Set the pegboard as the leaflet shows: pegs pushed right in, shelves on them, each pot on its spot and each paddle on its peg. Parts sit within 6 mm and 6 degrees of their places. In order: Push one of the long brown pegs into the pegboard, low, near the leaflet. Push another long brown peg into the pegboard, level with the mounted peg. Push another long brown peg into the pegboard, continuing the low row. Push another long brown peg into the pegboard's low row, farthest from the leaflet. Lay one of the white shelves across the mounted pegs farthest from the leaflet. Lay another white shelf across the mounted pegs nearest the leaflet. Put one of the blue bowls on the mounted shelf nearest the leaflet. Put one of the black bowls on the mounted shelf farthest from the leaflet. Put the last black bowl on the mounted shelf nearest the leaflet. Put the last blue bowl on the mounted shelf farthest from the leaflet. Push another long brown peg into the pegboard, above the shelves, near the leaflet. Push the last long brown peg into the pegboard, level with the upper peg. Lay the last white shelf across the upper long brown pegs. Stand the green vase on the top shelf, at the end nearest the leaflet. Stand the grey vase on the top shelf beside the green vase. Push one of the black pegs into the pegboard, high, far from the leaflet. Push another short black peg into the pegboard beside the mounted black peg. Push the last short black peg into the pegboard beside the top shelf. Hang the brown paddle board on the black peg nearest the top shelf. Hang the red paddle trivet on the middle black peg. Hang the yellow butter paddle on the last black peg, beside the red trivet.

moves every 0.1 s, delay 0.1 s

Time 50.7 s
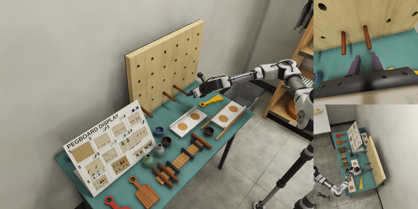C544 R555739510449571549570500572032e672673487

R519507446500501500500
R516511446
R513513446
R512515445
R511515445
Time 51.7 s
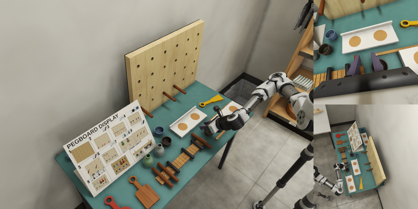C544 R571751453449571549570500571032e668691485

R509512455e473529490
R506509467
R504506478
R502502490
R501501497
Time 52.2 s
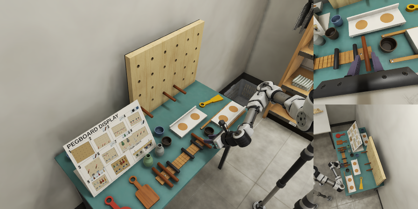C544 R574755435449571549570500572032e656703481

hold
hold
R500504500500499500500
R499508500
R499515500
R499519499
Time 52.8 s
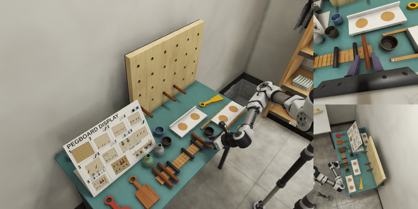C544 R574757435449571549569500572032e655704481

R500521500
R500518500
R500513500
R500507500
hold
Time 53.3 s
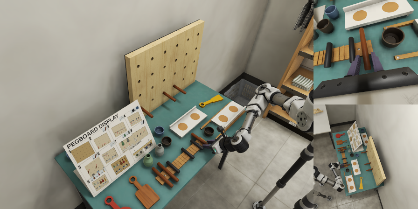C544 R574766435449571549569500572032e655706479

hold
R500500500499500499468
hold
R500500500500500500500
hold
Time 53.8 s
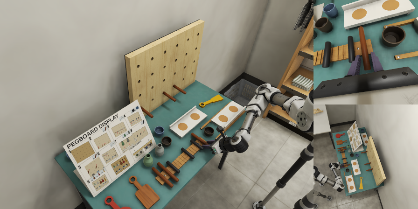C544 R574767435450572548569500572024e655706479

hold
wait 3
R500496500
R500491501
R499483505e505494503
R498477512e509489505
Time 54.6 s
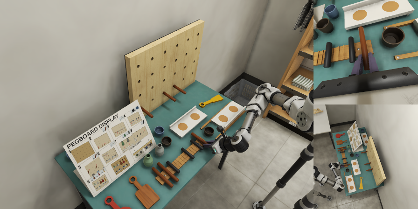C544 R574765435449571548569500572017e655706480

R496473524
R494472535
R493472543
R493475547
R497480550
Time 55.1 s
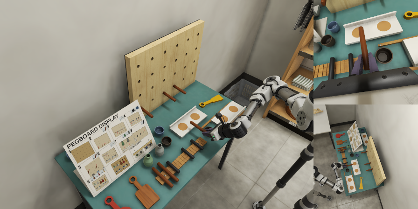C544 R572752449450571548569500572017e664694484

R503486552e537473501
R509492554e542476498
R514497554e541478495
R516499555e537479493
R516500555
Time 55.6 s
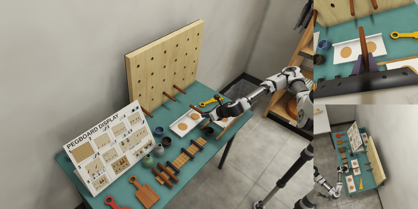C544 R574745476449571548569500572017e683680485

R516500555
R516500555
R516500555
R516500555
R516500555
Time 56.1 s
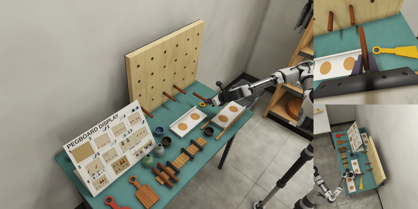C544 R582746505449571548570501572017e696670481

R516500554
R516500554
R515500554
R512500553
R508501548e484490505
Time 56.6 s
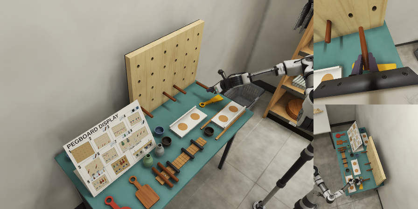C544 R590746533449571548570501572017e696660481

R501502540e481495506
R494503530e477496507
R492502519e480498506
R493501511e487501504
R496501505e493501502
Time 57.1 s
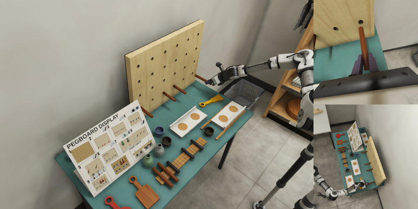C544 R589747552449571549569501572017e686656484

R498500501e497500501
Re501501500
hold
hold
hold
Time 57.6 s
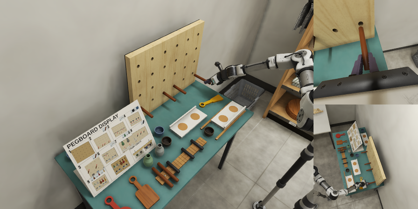C544 R588747553449571549570500572017e684657485

R499500501
R498500503
R497500504
R497500505
R496500505
R496500505
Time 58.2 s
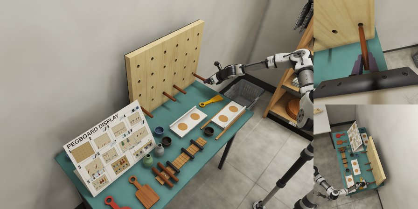C544 R587747555449571549570500572017e682656485

R496500504
R497500504
R496500504
R496500504
R496500505
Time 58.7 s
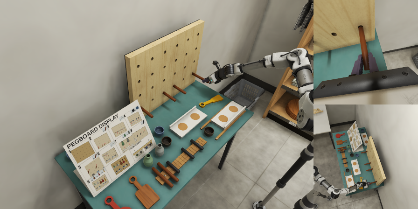C544 R585747557449571549570500572017e679656486

R496500505
R495500504
R496500504
R496500504
R496500504e496503501
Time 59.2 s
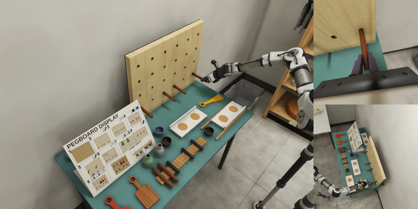C544 R583747559449571549570500572017e675655486

R496500504
R496500505
R496500504
R496500504e497505501
R495500504
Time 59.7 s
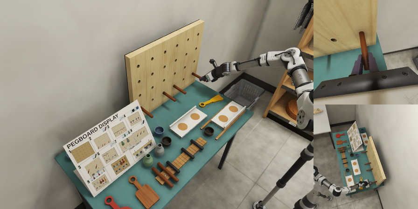C544 R581747562449571549570500572017e672656487

R495500505
R495500504
R497500504e499506501
R497500503e502509501
R497500503e501508501
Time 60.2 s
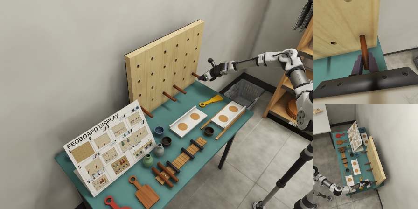C544 R579747564449571549570500572017e670658487

hold
R500501500
hold
hold
hold
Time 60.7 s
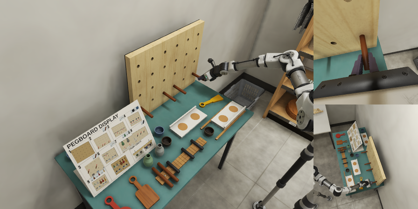C544 R579747564449571549570500572017e671660487

hold
hold
R499500501500500500515
hold
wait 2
R500500500
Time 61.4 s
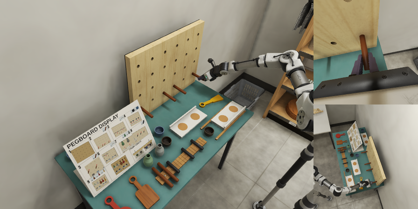C544 R579747564449571549570500572021e671660487

hold
hold
hold
hold
R501497498
R504493496
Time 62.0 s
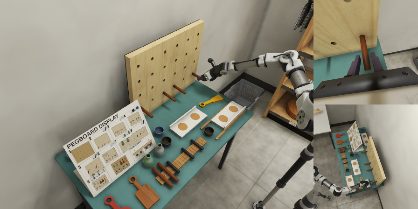C544 R579747564449571549570500572032e671660487

R509487491499501500500
R513484485497503501500
R519487475492508501500e521479493
R523494466486514501488
R526501458481519502500
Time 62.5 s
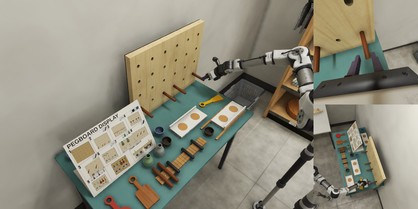C544 R585741555452574547575506566032e679653485

R529506452477523502500
R530509448476526502500e520486491
R531510447477528500500e523494491
R531510447478529499500e524502492
R531510447478529498500e521500492
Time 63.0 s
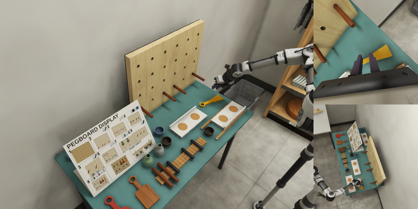C544 R601744530468589534594526521020e691646480

R531509447479530497500e515494492
R531509447481530496500e512492492
R531509447483531495500e511494493
R531508447484531493500e516506494
R529507450485530493500
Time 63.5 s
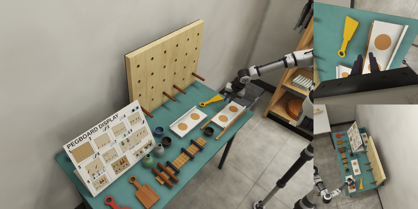C544 R617748503487598515591518461020e700644476

R526507455487527493500
R519505467491520494500
R512503479494512496500
R506502490496506498500
hold
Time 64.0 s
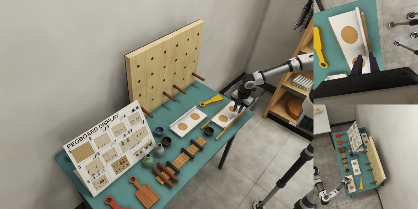C544 R627750486499600500572501430020e705646474

hold
hold
R500503501
R500506501
R500512502
R500518502
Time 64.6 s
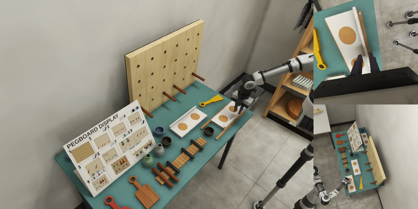C544 R627752486499600499571500430020e705647474

R500521501
R500521501501500499500e494511506
R500518500e495509505
R500514500e495508504
R500509500
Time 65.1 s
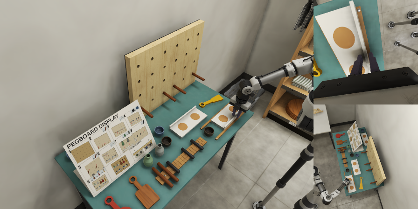C544 R627762486500600500571500430020e703653477

R500506500
hold
hold
R500499500500500500480
hold
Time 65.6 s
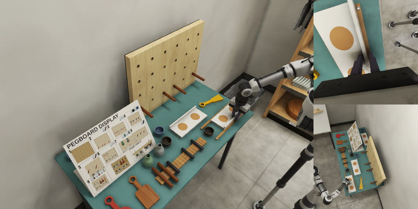C544 R627764486500600500571500430020e702655477

R500500500
hold
hold
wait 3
R500497500
R500492501
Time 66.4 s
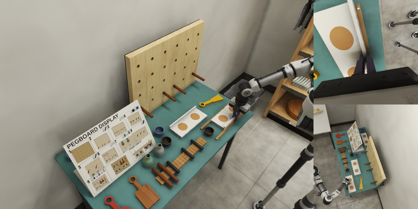C544 R627764486500600500571500430008e702655477

R496484503
R492478505
R484473511
R476471517e484487505
R468470522e477489508
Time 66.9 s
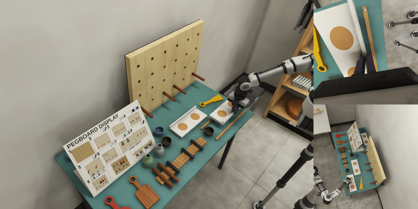C544 R623754490500600500571499430008e701651477

R464471524e474491509
R462472526e471496510
R462472527e470496509
R462472527e470496508
R462473527e467499508
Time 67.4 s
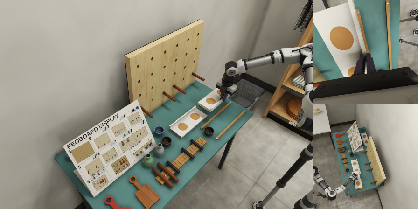C544 R604740503501600499571499430008e687647482

R461479529e465503508
R462485532e463505507
R462491535e459511507
R462496536e457514505
R463500536501500501500e455518504
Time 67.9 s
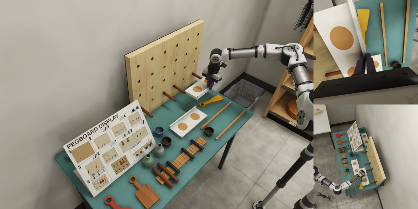C544 R584731519501600499571499430008e668649486

R465502536e454517501
R470504531e458516498
R475506525e463515496
R484506516
R492505509
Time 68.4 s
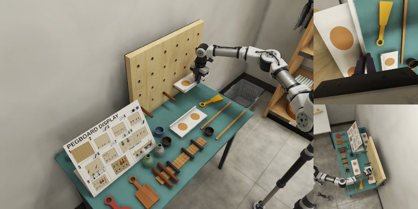C544 R568733534500600499571499430008e645658486

R498503504
hold
hold
hold
R500500503
R500502505501500501500
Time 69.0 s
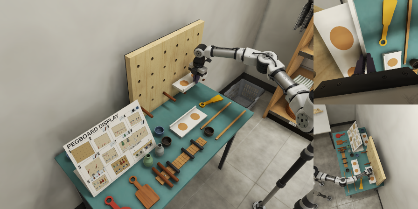C544 R567734536500600500571500430008e641660485

R500504508
R501506510502500501500
R500507508
R500509505501499501500
R500509502
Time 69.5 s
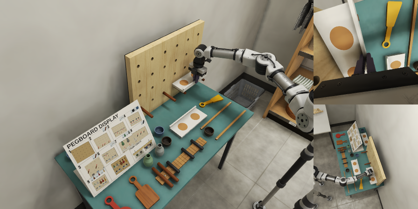C544 R567737540499600502571502430008e640663485

R500508501
R500505500
R500503500
hold
R500500500
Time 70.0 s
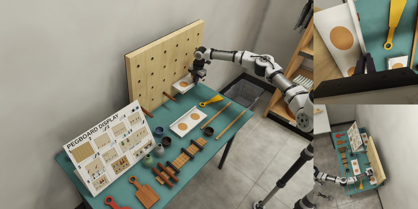C544 R567741540499600502572503430008e640665485

hold
hold
R500500500500500500512
hold
hold
hold
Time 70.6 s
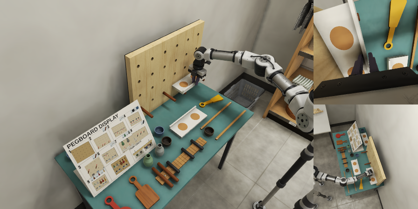C544 R567741540498600503572503430020e640665485

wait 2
R500497500
R500491499
R501483497
R501476494e506483501
R500472486499500500500e509477500
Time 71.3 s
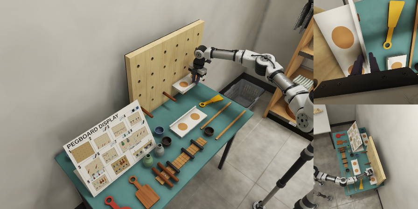C544 R567737540499600502572503430020e641663486

R499472475
R497474462499500499500
R496476453499500499500
R496477448498500498500e513476497
R496477447e510473495
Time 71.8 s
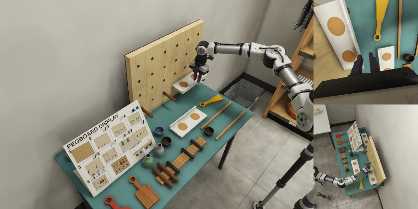C544 R566723525499600502572502430020e648651486

R495477447498500499500e507477495
R495477446498499499500e505481495
R495477446498499498500e504492498
R496478446498500498500e502496499
R495478447497500499500e499502501
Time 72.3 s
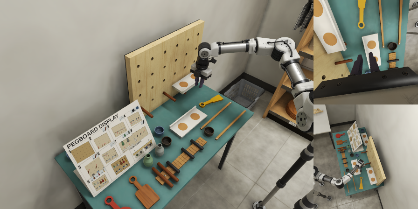C544 R564711497502600499572498431020e652640483

R495477447498500499500e496498499
R495477447498500499500
R495478447498500499500e489500498
R495479451498500499500e487502499
R496482457498499499500e486497497
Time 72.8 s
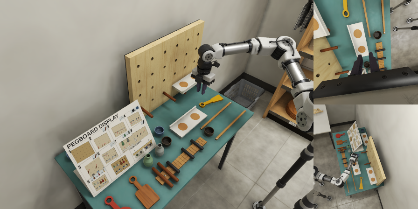C544 R562699470503600496572495431020e650639483

R497487468
R498492479499500499500
R499496491
hold
hold
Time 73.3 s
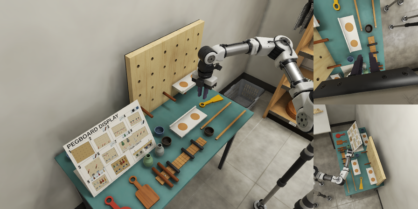C544 R560693455505600495572493431020e646637481

hold
B501501500
B506505500
B513510500
B520515500
B527521500
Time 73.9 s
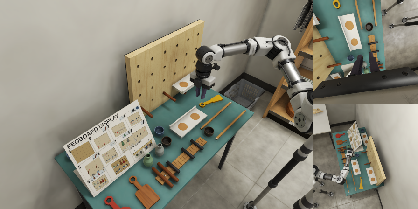C544 R557693454505600494572493431020e643637481

B533526500
B539530500
B544533501
B548537501
B552540500
